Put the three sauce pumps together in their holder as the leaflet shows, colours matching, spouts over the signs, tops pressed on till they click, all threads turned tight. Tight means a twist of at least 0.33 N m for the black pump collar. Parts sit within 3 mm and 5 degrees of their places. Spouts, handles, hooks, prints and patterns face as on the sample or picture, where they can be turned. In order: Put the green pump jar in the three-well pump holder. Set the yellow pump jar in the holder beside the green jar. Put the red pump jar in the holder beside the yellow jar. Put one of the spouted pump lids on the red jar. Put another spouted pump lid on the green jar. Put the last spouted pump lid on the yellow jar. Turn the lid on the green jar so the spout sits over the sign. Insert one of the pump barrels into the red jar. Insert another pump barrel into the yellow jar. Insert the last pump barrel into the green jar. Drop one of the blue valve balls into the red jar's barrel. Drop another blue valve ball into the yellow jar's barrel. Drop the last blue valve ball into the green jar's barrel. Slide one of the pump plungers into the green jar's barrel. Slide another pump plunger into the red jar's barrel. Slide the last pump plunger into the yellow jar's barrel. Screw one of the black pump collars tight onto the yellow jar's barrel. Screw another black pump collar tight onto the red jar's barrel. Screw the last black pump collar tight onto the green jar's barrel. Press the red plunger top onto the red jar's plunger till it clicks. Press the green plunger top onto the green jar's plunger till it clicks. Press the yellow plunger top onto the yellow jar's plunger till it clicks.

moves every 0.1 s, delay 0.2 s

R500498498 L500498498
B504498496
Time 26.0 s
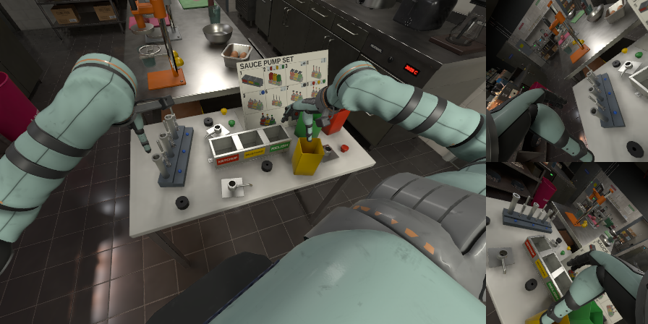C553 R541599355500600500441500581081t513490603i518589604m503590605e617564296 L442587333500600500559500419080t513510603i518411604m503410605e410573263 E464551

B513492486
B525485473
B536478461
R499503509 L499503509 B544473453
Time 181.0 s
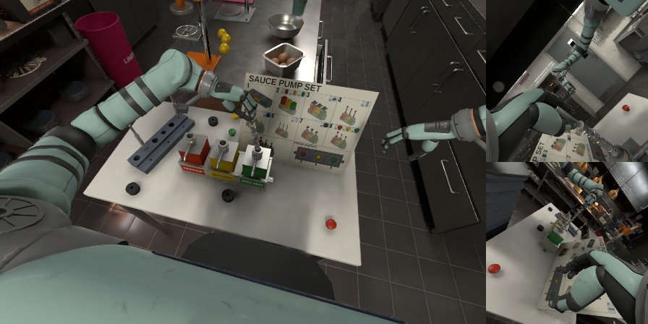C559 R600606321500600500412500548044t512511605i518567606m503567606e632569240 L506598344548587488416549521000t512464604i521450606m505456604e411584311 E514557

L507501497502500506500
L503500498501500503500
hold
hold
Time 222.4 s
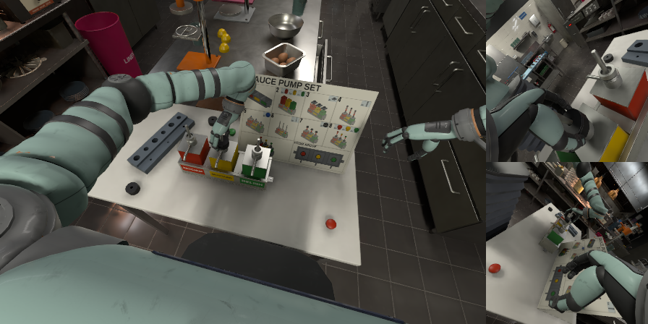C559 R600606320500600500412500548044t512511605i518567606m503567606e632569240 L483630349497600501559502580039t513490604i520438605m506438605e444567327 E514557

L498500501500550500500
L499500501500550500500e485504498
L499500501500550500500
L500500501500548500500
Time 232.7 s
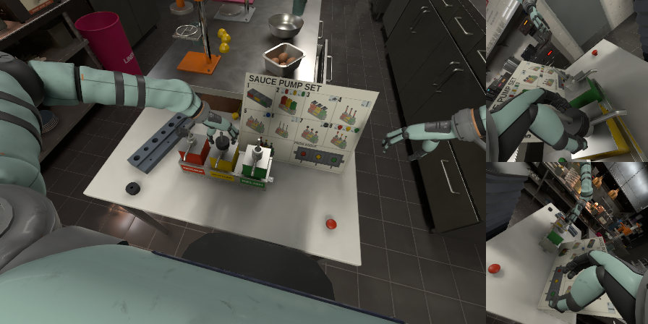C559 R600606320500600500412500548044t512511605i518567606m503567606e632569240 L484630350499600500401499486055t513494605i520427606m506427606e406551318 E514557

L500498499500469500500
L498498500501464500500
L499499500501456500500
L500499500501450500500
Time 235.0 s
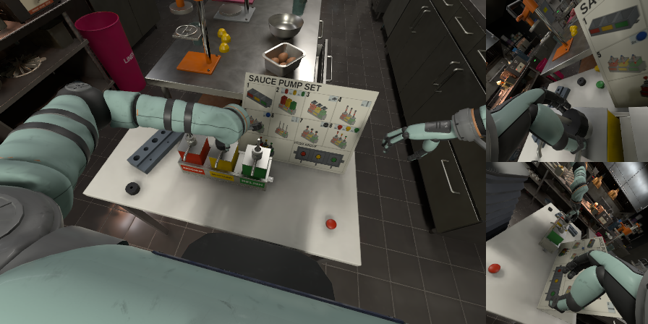C559 R600606320500600500412500548044t512511605i518567606m503567606e632568240 L484630349500600500551500414055t513494605i520427606m506427606e423570323 E514557

Lt500497500i500504500m500504500
Lt500497500
L499499499500502500500t500497500i500504500
L500499499500511500500t500501499i500500499m500501499
L499499500500522500500t500496500i500502500m500504499
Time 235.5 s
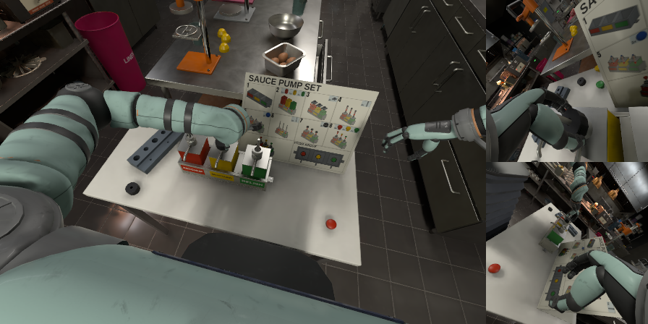C559 R600606320500600500412500548044t512511605i518567606m503567606e632568240 L484630349500600500551500414045t513490605i520432606m506433606e423570323 E514557

L499500499500535500500t500490499i500504499m500506498
L499500499500546499500t501485498i499507499m500508498
L498500499500551499500e464483486
L498499499500552499500t499488499m500508499
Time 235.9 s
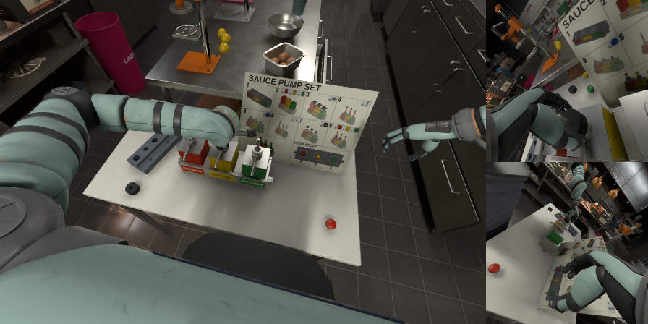C559 R600606320500600500412500548044t512511605i518567606m503567606e632568240 L484630350499600500521500402041t514489605i520434605m506436605e416570320 E514557

L499499499500552500500t498492499i500503500m500506499
L499500499500551500500t497494499i500502500m500505499
L499500499499544499500t497496499i500501500
L499500499499536499500t497497499m500504499e506469508
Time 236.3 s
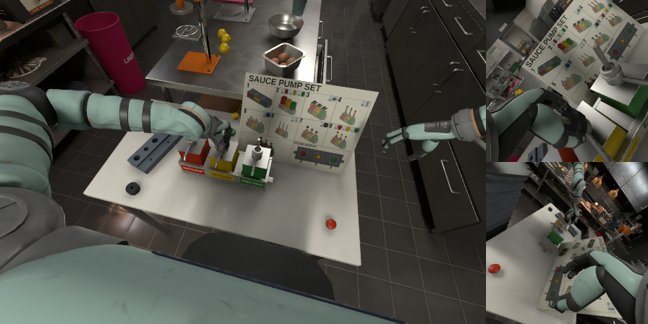C559 R600606321500600500412500548044t512511605i518567606m503567606e632569240 L485631350499600500446499416039t515488605i520436605m506436605e403562315 E514557

L499499499499533499500t497498500i500499500m500503500
L498499501500531500500e514479510
L498499501500529500500t498496500i500501500m500504500
L499499500499529500500t498493499i500502500m500505499
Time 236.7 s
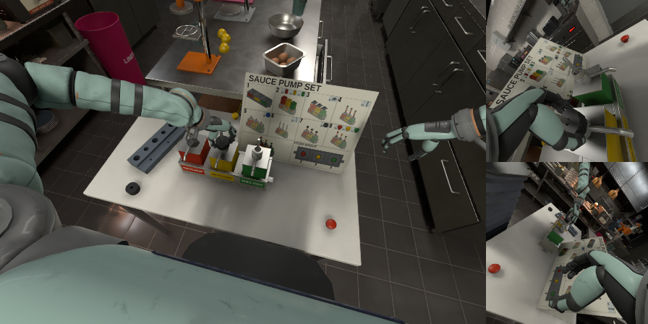C559 R600606321500600500412500548044t512511605i518567606m503567606e632569240 L485631349499600500408499462041t513489604i520436605m506436605e404550317 E514557

L499499499499534500500i500503500
L499499498499544499500i500502500
L500499498499550499500t499495500i500501500e526519511
L500499499500551500500t499497500m500504500
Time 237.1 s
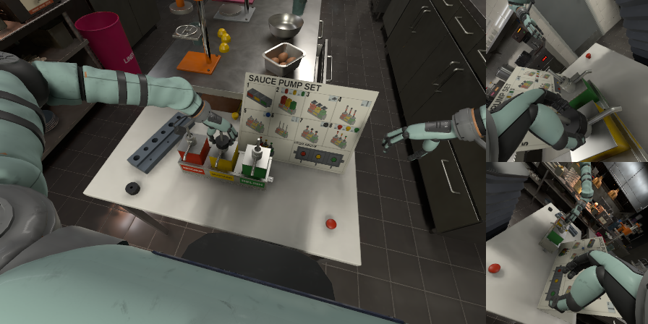C559 R600606320500600500412500548044t512511605i518567606m503567606e632568240 L484630350499600500400499508040t513489604i520436605m506436605e407554318 E514557

L500499499500551500500i499500500
L500499498500552500500t499497500m500503500e544505514
L500499498501552501500t499497500
L499499499501551501500t499497500i501500500
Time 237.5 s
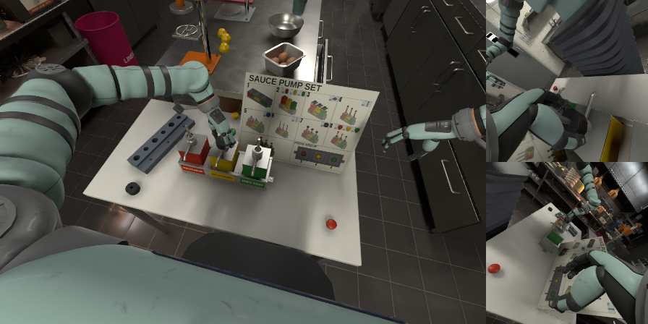C559 R600606320500600500412500548044t512511605i518567606m503567606e632568240 L484630349501600499434501575041t513489604i520436605m506436606e420561323 E514557

L499499499501551501500t499496500m500503499
L499499499501552501500t499495500i500501500
L499499499501552501500i500501500e528497502
L499499499501551501500t498493499m500504499
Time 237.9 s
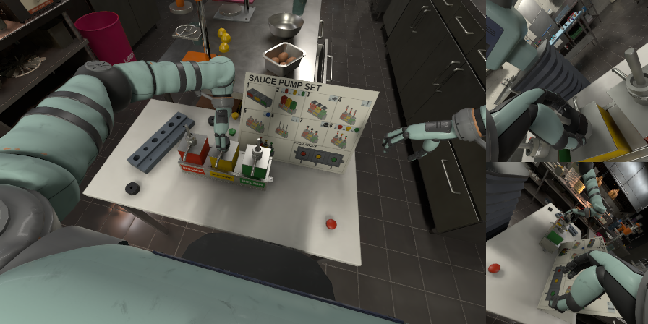C559 R600606320500600500412500548044t512511605i518567606m503567606e632568240 L484630349501600499507501600041t513490605i520435605m506436606e437562327 E514557

L499499500501551501500t498494499
L498499500502552501500t498495499m500504499
L498499499502552501500t498496500
L499499500501551500500t498497500m500503500e491504499
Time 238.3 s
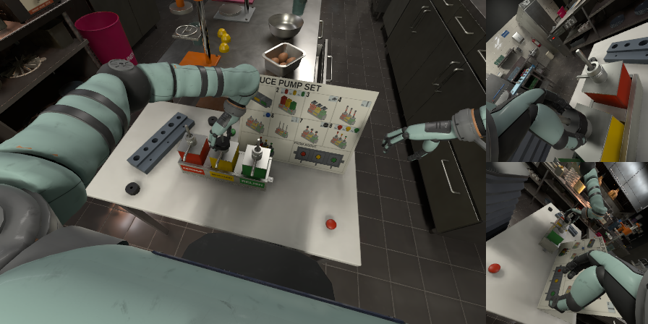C559 R600606320500600500412500548044t512511605i518567606m503567606e632568240 L484631349501600499576500565041t514489605i520436605m506436605e445562328 E514557

L499499500500551500500
L499499499501551500500i500499500
L499499499501546500500
L498499499501536500500m500502499
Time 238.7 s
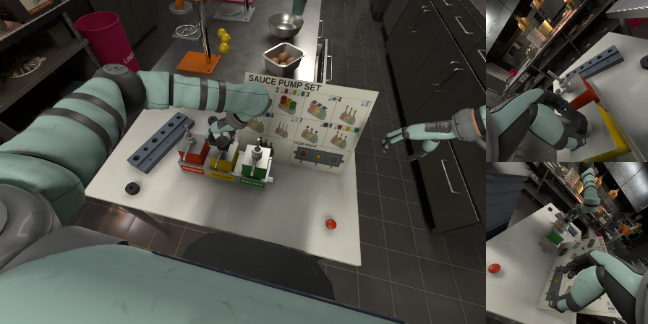C559 R600606320500600500412500548044t512511605i518567606m503567606e632568240 L484631349500600499600500491041t513490605i520436605m506436606e441565327 E514557

L498499499501523500500m500503499
L499499499501510499500t498496500i500501500
L499499499500503499500t499494499i500502500m500504499
Lt499493499m500505499
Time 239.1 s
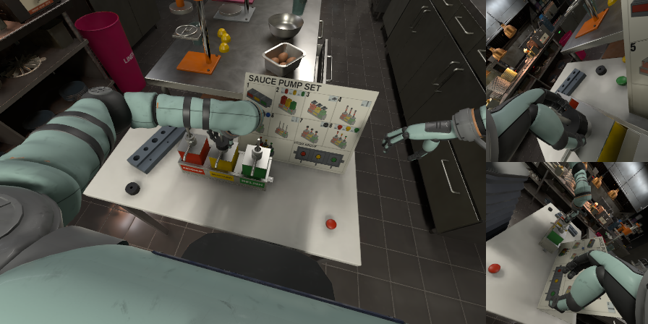C559 R600606320500600500412500548044t512511605i518567606m503567606e632568240 L484631349499600500580501440042t513490605i520435605m506436605e431574323 E514557

Lm500504499
Lt499495500
L499498499t499497500m500502500
Lt500499500i500501500m500501500
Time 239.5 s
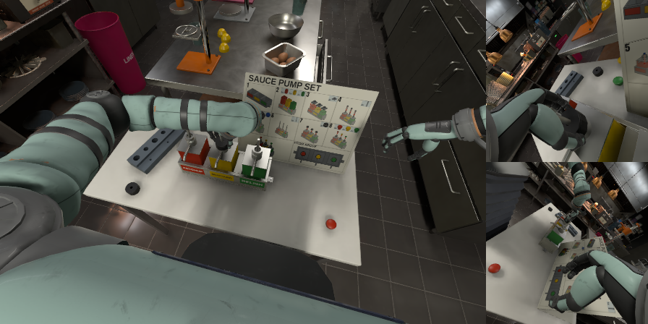C559 R600606320500600500412500548044t512511605i518567606m503567606e632568240 L484631350500600500579500438041t513489604i520436605m506436605e430574323 E514557

L499498499t500501500i500499500m500499500
L499497499t500502500i500498500m500498500
L499497499500495500500t500502500i500497500m500498500
L499498499500485500500t500503500i500496500m500497500
L499499499500472500500t500505500i500493500m500493500
L499499499500459500500t500503500
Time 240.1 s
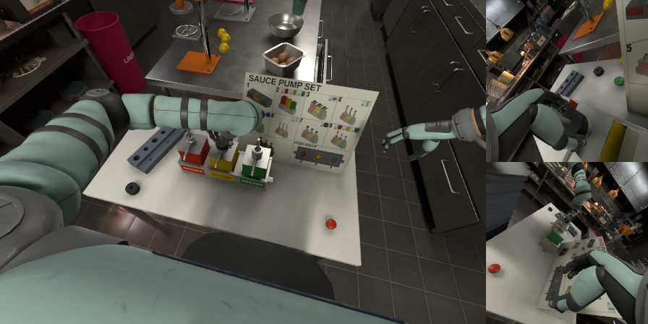C559 R600606320500600500412500548044t512511605i518567606m503567606e632568240 L484630350500600500581500441045t513491605i520434605m506434606e431573323 E514557

L500498499500452500500t499501500
L499497499500449500500
L499497498500449500500
L499498498500449500500
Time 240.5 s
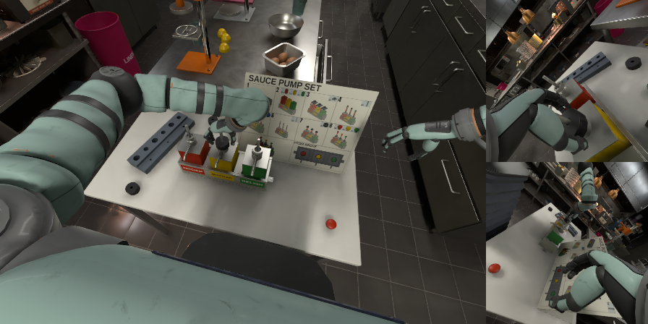C559 R600606320500600500412500548044t512511605i518567606m503567606e632568240 L484631349500600500600500494054t513495605i520428605m506427606e441564327 E514557

L498499499500449499500
L498499499500450499500
L499498499500450500500
L499498499500450500500
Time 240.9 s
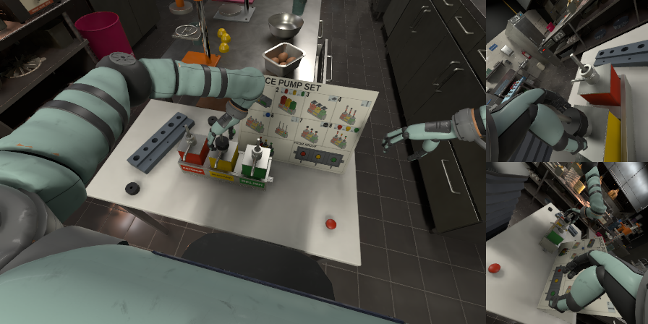C559 R600606320500600500412500548044t512511605i518567606m503567606e632568240 L484630349500600500574500567054t513494605i520427605m506427606e446559328 E514557

L499499498500449499500
L498499499500449499500e465510494
L498499499500450499500
L498499499500450499500
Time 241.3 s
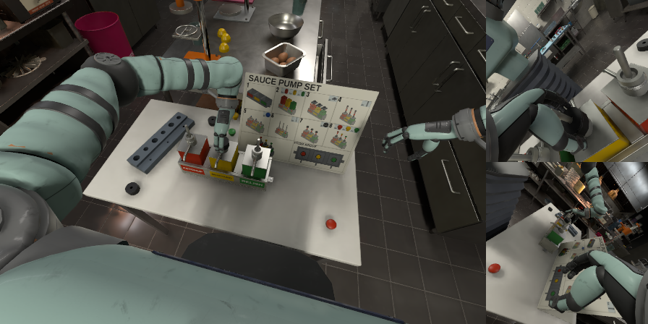C559 R600606320500600500412500548044t512511605i518567606m503567606e632568240 L484630349499600500504500600054t513494605i520427605m506427606e438559328 E514557

L499499499500450499500
L499499499501449499500e460494487
L499499499501449500500
L499499498500450500500
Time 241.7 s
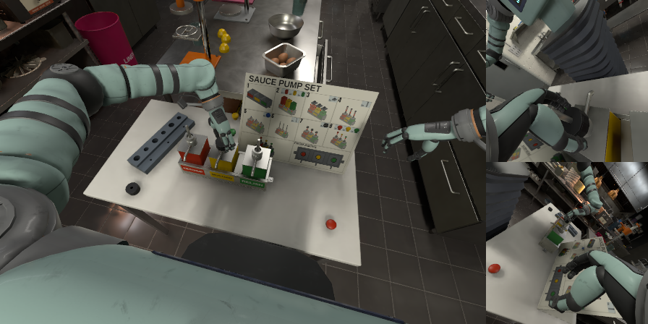C559 R600606320500600500412500548044t512511605i518567606m503567606e632569240 L485630349499600500433500574054t513494605i520427605m506427606e420562323 E514557

L499499498501454499500e477481490
L499499498501463499500
L500498498501470499500
L500498499501472500500
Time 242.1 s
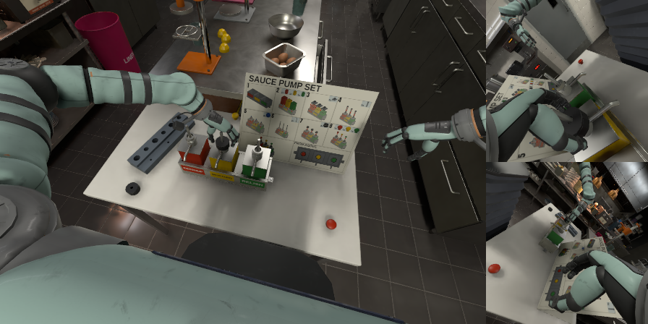C559 R600606320500600500412500548044t512511605i518567606m503567606e632569240 L484631350499600500400499506054t513494605i520427605m506427606e407554318 E514557

L500498497499472500500e500488500
L501498497499472499500e489516493
L500499499501471499500e486531490
L498499500501468500500
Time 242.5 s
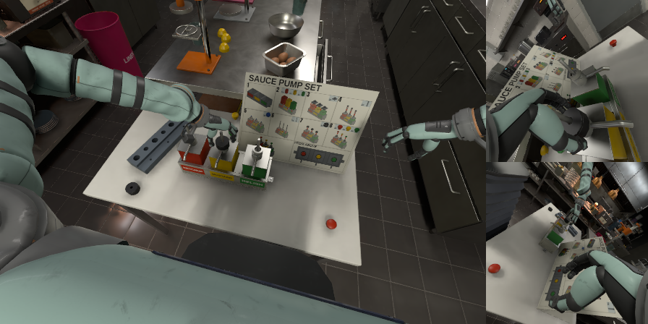C559 R600606320500600500412500548044t512511605i518567606m503567606e632568240 L484630349499600499407499463054t513494605i520427605m506427606e406545318 E514557

L498499500500459500500
L499498500501452500500
L500498500501449500500
L501499500501448500500
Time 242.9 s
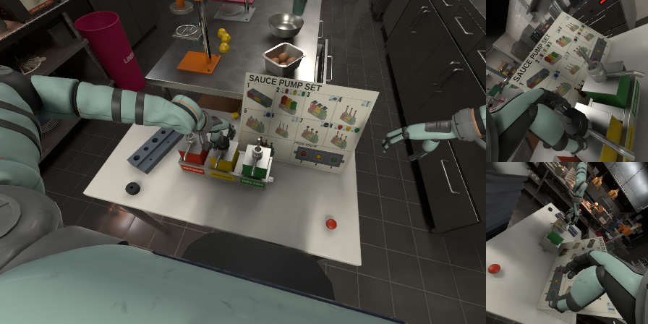C559 R600606320500600500412500548044t512511605i518567606m503567606e632568240 L484630349499600499438499422054t513494605i520427605m506427606e403558315 E514557

L500499499501448501500e537518515
L499499499500452501500
L500499499500462501500
L499499498500474501500
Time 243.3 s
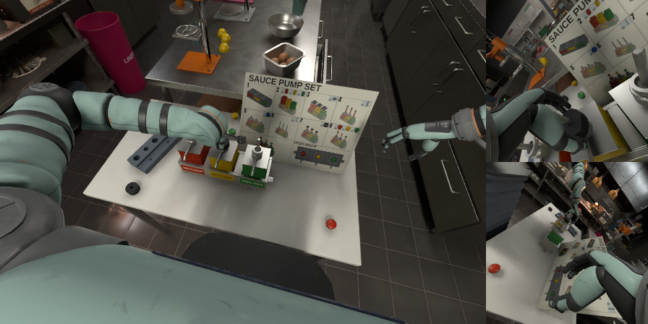C559 R600606320500600500412500548044t512511605i518567606m503567606e632568240 L484630350501600500512500401054t512494605i520427605m506427606e414568320 E514557

L499499498500487501500
L499498498500496500500
hold
hold
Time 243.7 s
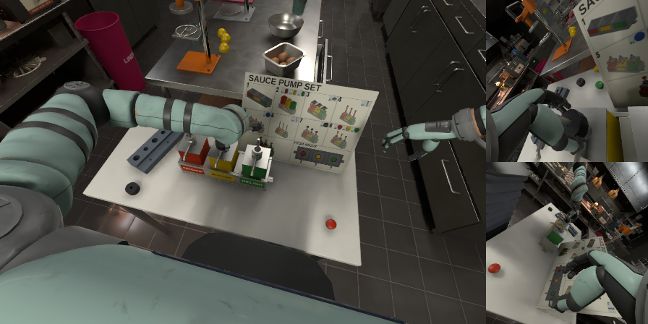C559 R600606320500600500412500548044t512511605i518567606m503567606e632568240 L484630350500600500551500414054t512494605i520427605m506427606e423569323 E514557

L499500500t500496500i500504500m500504500
Lt500495500i500505500m500505500
L499500499t500495500i500505500m500505500
Lt500496500i500504500m500505500
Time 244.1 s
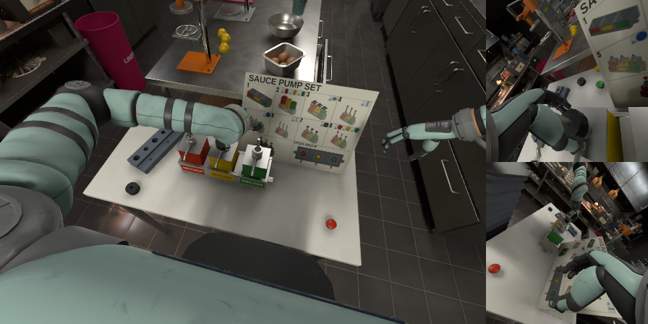C559 R600606320500600500412500548044t512511605i518567606m503567606e632568240 L484630350500600500551500414053t513494605i520428605m506428606e424569323 E514557

Lt500498500i500501500m500502499
L499498499500502500500t500494500i500502500m500503499
L499499499500511500500t501489499i499504500m500504499
L499499500500523500500t501487498i499505499m500505499
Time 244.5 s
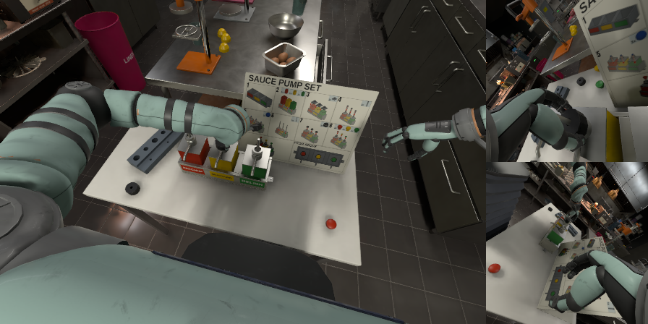C559 R600606320500600500412500548044t512511605i518567606m503567606e632568240 L484630350500600500551500414044t513490605i520433605m505434606e423569323 E514557

L499499500500537500500t500486498i499507499m500507499e471495490
L498500499500548500500t499489498
L498500499500553499500t498492499i500505500m500505499
L499500499500554499500t498495499i500503500m500504499e469479487
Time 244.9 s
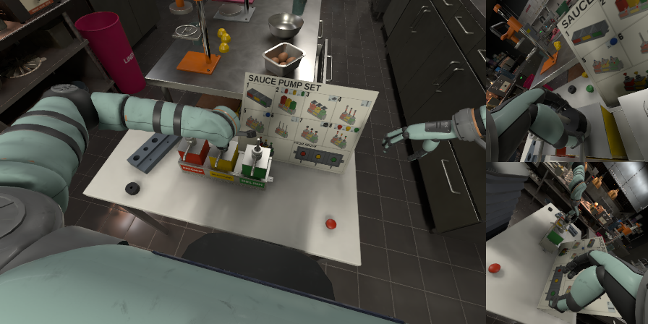C559 R600606320500600500412500548044t512511605i518567606m503567606e632568240 L484631350500600500520500402039t514486604i520435605m505434605e416569320 E514557

L499500499500554500500t497496500i500502500m500503500
L499500498499552500500t497497500m500502500
L499500499499544499500i500501500e499468504
L499499500500534498500t498498500
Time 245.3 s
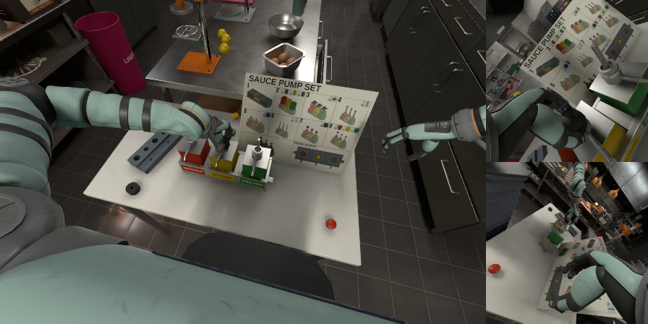C559 R600606321500600500412500548044t512511605i518567606m503567606e632569240 L485631350499600500443499418040t514487604i520435605m505435605e404561316 E514557

L499499500500529499500t499498500m500502500
L499499500500529500500t499497500e511490507
L499499501500532500500t499495500m500503500
L499499499500535500500t499494499i500502500
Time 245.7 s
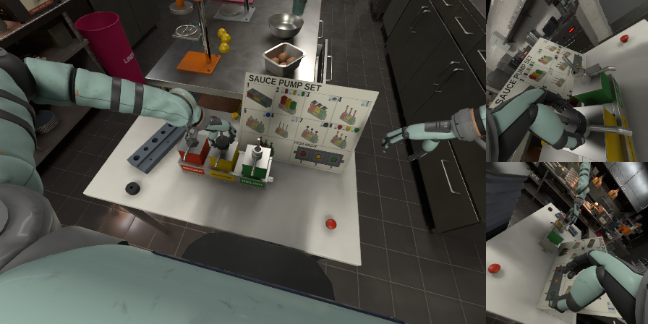C559 R600606321500600500412500548044t512511605i518567606m503567606e632569240 L484631349499600500408499462041t512488605i520435605m505434605e405548318 E514557

L499499498500539499500t498495499
L499499499499545499500
L500499499499551499500t499497500i500501500
L501499499500553500500t499498500m500502500
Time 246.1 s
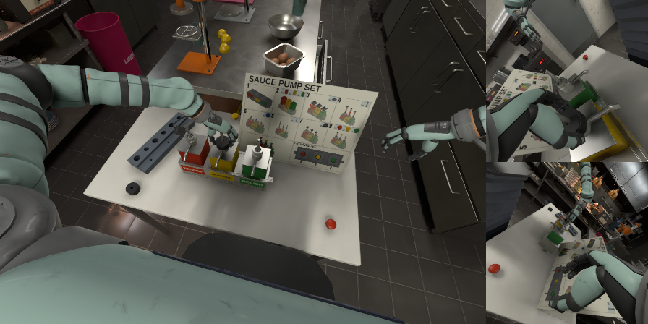C559 R600606321500600500412500548044t512511605i518567606m503567606e632569240 L484631350499600500401499513040t513488605i520435605m505434606e407556319 E514557

L500499498501553500500e544506517
L500498498501553500500
L500498499501553501500
L499499499501553502500t499498500
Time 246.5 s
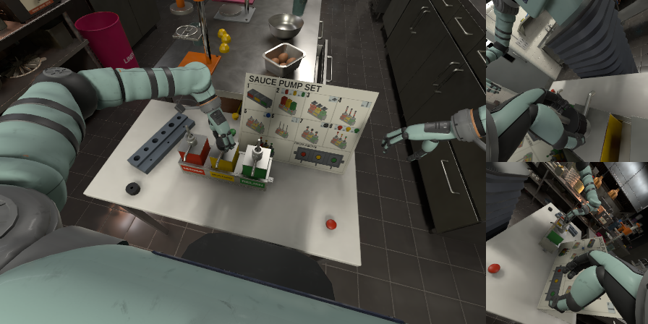C559 R600606320500600500412500548044t512511605i518567606m503567606e632569240 L484631349501600500440501580041t513488605i520435606m505434606e422562324 E514557

L499499499501553501500
L499499499501553501500
L499499499501554501500t499496499m500501499e525495502
L499498499501554501500
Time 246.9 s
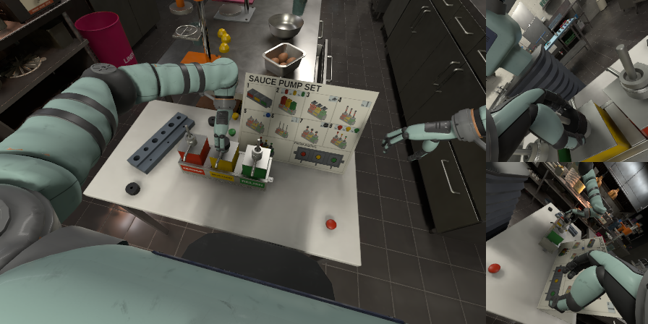C559 R600606320500600500412500548044t512511605i518567606m503567606e632568240 L484631349501600500516500599041t513489605i520435606m505435606e439563327 E514557

L499499499501549501500
L499498499502538501500t498495500i500502500m500502500
L498498499502526501500t498493500m500503500
L498498499501513500500
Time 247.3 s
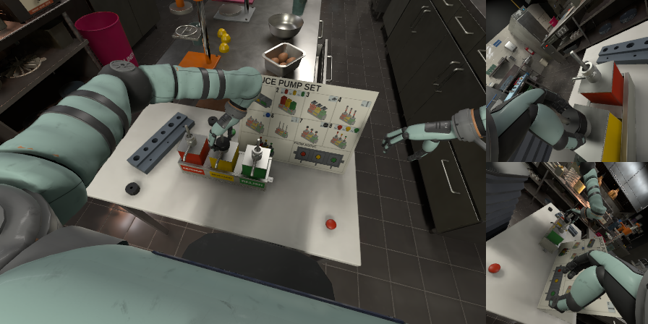C559 R600606320500600500412500548044t512511605i518567606m503567606e632568240 L484631349501600499582500557041t513489604i520435606m505435605e445563328 E514557

Lt498494499
L499499499t498496499m501502499
Li499501499
Lt499491499i499504499m500505499
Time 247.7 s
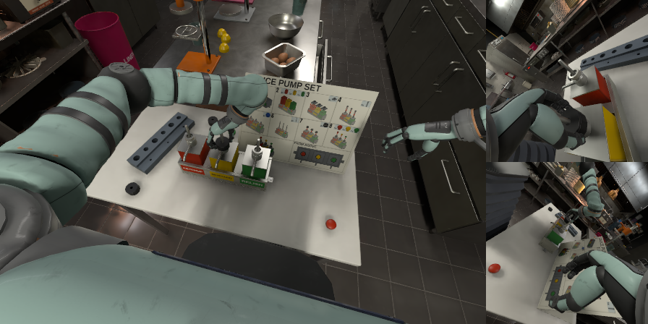C559 R600606320500600500412500548044t512511605i518567606m503567606e632568240 L484631349500600499593500536040t513488605i520435606m505435606e445563328 E514557

Lt500479496i499510498m500510497
Lt502467491i499516497m499516495
Lt502463488i498517496m499518494
Li498518496m499519494
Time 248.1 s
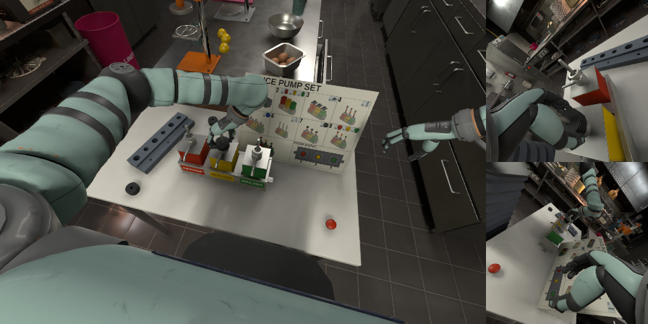C559 R600606320500600500412500548044t512511605i518567606m503567606e632568240 L484631349500600500593500537039t513487604i520436605m506435605e445563328 E514557

Lt502463487
L499498499500504500500
L499498499500514500500t502466488i498517496m500517494
L498498499500522500500t501469491i498515497m500516495
L498499499500524500500t501473492i498513497m500514495
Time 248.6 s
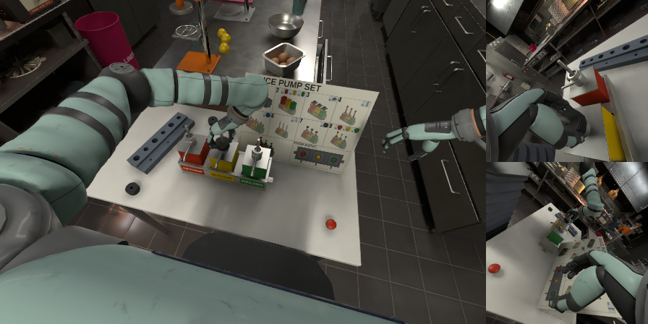C559 R600606320500600500412500548044t512511605i518567606m503567606e632568240 L484631349500600500595500531037t513486605i520437605m505436605e445563327 E514557

L498499499501525500500t500475493i499512497m500513496
L498499499500525500500t500478495i499511498m500512497
L499498499500521500500i499510498m500511497
L499498499500511500500t499476494m500512496
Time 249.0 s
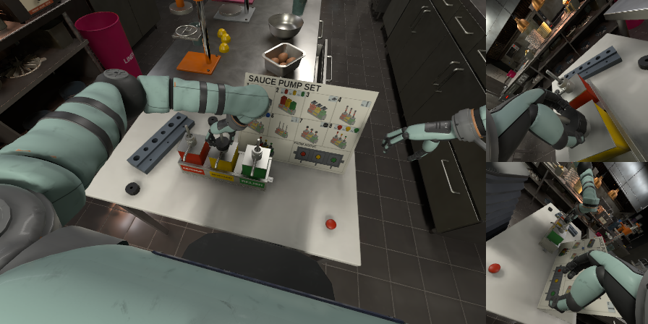C559 R600606320500600500412500548044t512511605i518567606m503567606e632568240 L484631349500600500600500494038t513487605i520437605m505436605e441566327 E514557

Li498511498
Lt500472492i498513497m500514495
Lt501468490i498515496m500516494
Lt501466489i499516496m500517494
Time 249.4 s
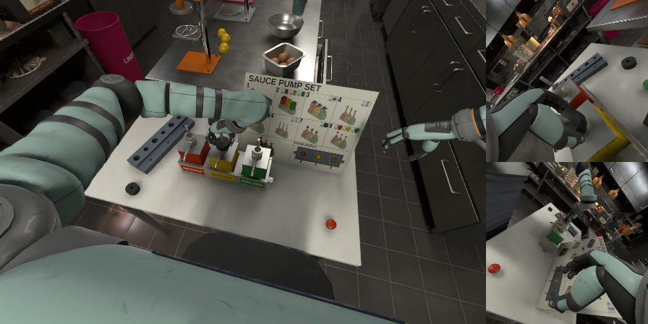C559 R600606320500600500412500548044t512511605i518567606m503567606e632568240 L484631349500600500598500480038t513487604i520437605m505436605e439568326 E514557

hold
hold
Lt500471492i498513497m500514496
Lt500488498i499505499m500506498
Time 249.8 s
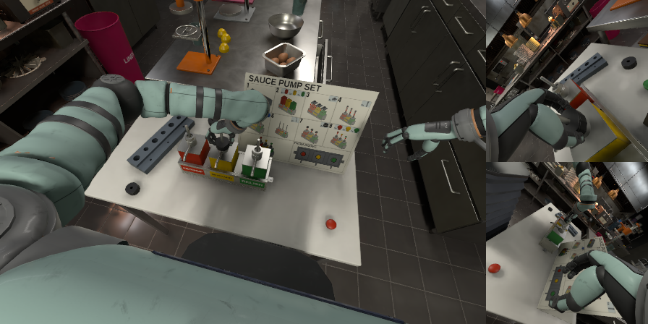C559 R600606320500600500412500548044t512511605i518567606m503567606e632568240 L484631349500600500598500480037t513487604i521437605m505436605e439568326 E514557

Lt500501500i500499500m499500500
Lt500501500i500499500m500499500
L498497499t500501500i500499500m500499500
L499497499500498500500t500501500i500498500m500498500
